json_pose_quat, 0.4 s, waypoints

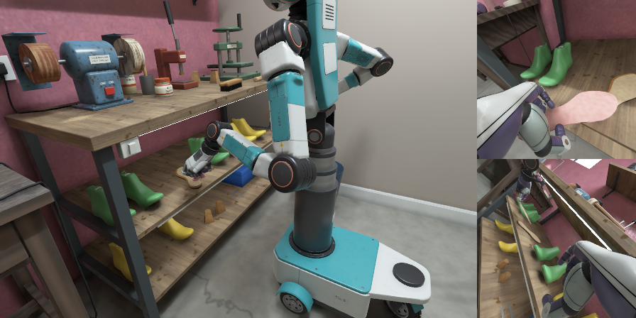R 289 -251 632, 47 11 -87, 64 64 42, 38, tips 15 9 115, 15 87 116, 7 36 86, -9 32 79, -18 32 70. L 391 240 571, 19 -32 -93, -60 -78 14, 15, tips 17 -24 105, 17 -75 106, 7 -33 70, -8 -29 64, -17 -31 57. Camera -234 876 1021, 51 -75 -41, -84 -54 -6
{"right": {"position": [0.289, -0.251, 0.632], "rotation": [0.201, 0.394, 0.884, 0.149], "gripper": 0.038, "thumb": [0.015, 0.009, 0.115], "index": [0.015, 0.087, 0.116], "middle": [0.007, 0.036, 0.086], "ring": [-0.009, 0.032, 0.079], "little": [-0.018, 0.032, 0.070]}, "left": {"position": [0.391, 0.240, 0.571], "rotation": [0.123, 0.934, -0.305, 0.141], "gripper": 0.015, "thumb": [0.017, -0.024, 0.105], "index": [0.017, -0.075, 0.106], "middle": [0.007, -0.033, 0.070], "ring": [-0.008, -0.029, 0.064], "little": [-0.017, -0.031, 0.057]}}

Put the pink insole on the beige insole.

{"right": {"rotation": [0.201, 0.394, 0.884, 0.150], "gripper": 0.037, "index": [0.015, 0.086, 0.116], "middle": [0.006, 0.036, 0.086], "ring": [-0.009, 0.031, 0.077], "little": [-0.018, 0.032, 0.071]}, "left": {"position": [0.440, 0.192, 0.550], "rotation": [0.075, 0.942, -0.254, 0.205], "gripper": 0.000, "thumb": [0.018, -0.040, 0.099], "index": [0.020, -0.056, 0.097], "ring": [-0.009, -0.029, 0.063], "little": [-0.016, -0.031, 0.058]}}
